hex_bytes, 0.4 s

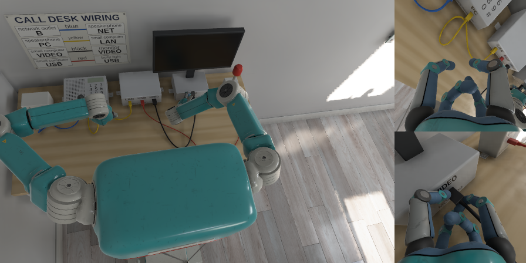R 150 1169 741, 43 56 71, 33 63 -70, 1, tips 0 -31 120, 13 0 123, 0 -17 79, 2 0 115. L -226 1024 541, -6 95 30, -20 -31 93, 0, tips 0 30 123, 22 0 123, 0 17 79, -22 0 123. Base. Camera 1196, 13 89 44, 99 -15 0

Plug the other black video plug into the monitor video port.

81C8407C3800800800FFF800800800800800800800800800800800800800803803800800800FFF800800800800800800800800800800800800800800800
